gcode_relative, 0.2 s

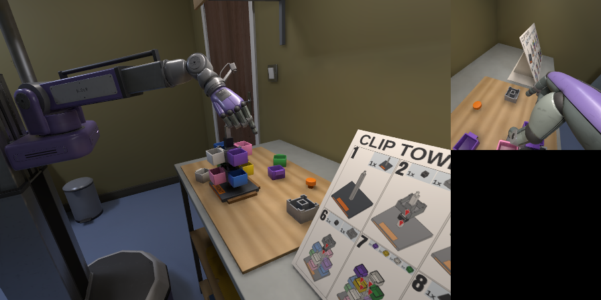R 628 -461 232, 44 -3 -90, -10 -99 -1, 41, tips 16 6 122, 15 89 122, 6 36 84, -9 31 76, -18 33 68. Base. Camera 342 -1020 395, 33 88 -34, 92 -38 -10

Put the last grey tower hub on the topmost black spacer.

G91 G1 X12.1 Y-41.2 Z-34.0 A0.0 B-0.3 C0.6 S41.7
M100 (index) -1.0 0.1 0.3
M100 (middle) 0.2 0.4 1.4
M100 (ring) 0.0 0.7 1.0
